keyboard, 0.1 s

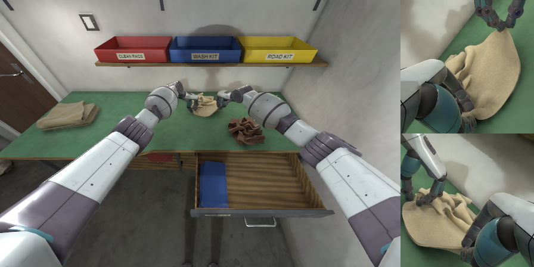R 139 591 782, -11 97 21, -43 -24 87, 0, tips 20 48 152, 26 68 153, 5 68 154. L -56 644 813, 2 100 3, -67 3 -74, 11, tips 22 -43 152, 30 -72 154, 6 -78 154. Base. Head 0 49. Camera 1465, 0 75 66, 100 0 0

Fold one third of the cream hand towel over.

L> i1 l1 x11 thumb 2 -11 -5 index 0 7 -3 middle 0 4 -2
